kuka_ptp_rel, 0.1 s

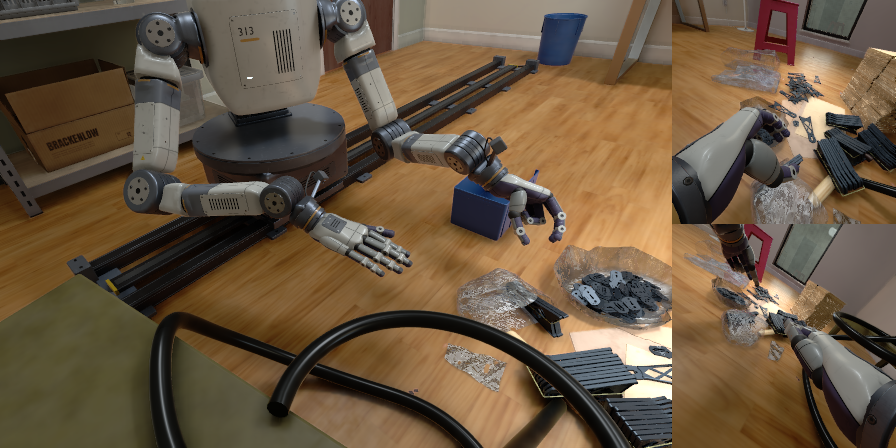R joints 31 22 -52 97 -155 41 -156, 567 31 150, 21 33 -92, 78 51 36, 28, tips 55 104 74, 26 141 101, 4 153 102, -18 145 98, -40 123 85. L joints 23 12 -3 88 -17 -60 92, 702 344 199, 69 -21 -70, -32 -95 -4, 44, tips 15 -17 124, 24 -76 125, 6 -76 126, -10 -40 66, -22 -39 60. Torso joints 28. Base. Camera 1079 -237 676, -75 30 -59, 41 91 -6

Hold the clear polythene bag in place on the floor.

R: PTP_REL {A1 3.07, A2 -1.77, A3 -4.21, A4 -3.80, A5 0.63, A6 -1.23, A7 0.05}
R: GRIP(28.6)
L: PTP_REL {A1 1.48, A2 0.02, A3 -1.15, A4 -3.02, A5 -1.36, A6 -0.83, A7 2.76}
L: GRIP(43.8)
